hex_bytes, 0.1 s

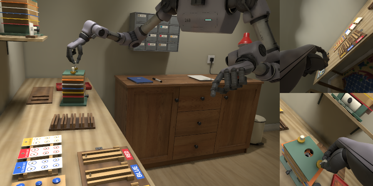R -370 170 1293, 0 100 0, -87 1 -49, 6, tips 15 34 124, 21 55 126, 5 56 125, -12 43 56, -28 40 51. L 284 176 646, -10 85 -51, 83 36 44, 0, tips 32 -78 94, 26 -110 121, 5 -40 64, -11 -38 59, -27 -36 54. Base. Camera 396, 1 26 97, 100 -5 0

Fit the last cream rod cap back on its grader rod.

806804819800800800FFF800800800800800800800800800800800800800800800800800800800800800FFF800800800800800800800800800800800800800800800800800800
